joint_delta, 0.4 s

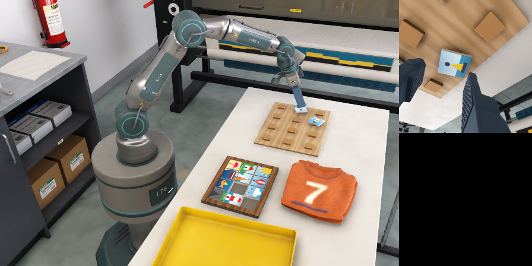R joints -52 31 84 1 43 12, 458 550 68, 22 30 -93, -64 76 10, 54. Torso joints 17. Base. Camera 1067 -803 915, -53 62 -58, 78 63 -4

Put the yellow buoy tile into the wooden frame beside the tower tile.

R499509497506488506500 B500500500
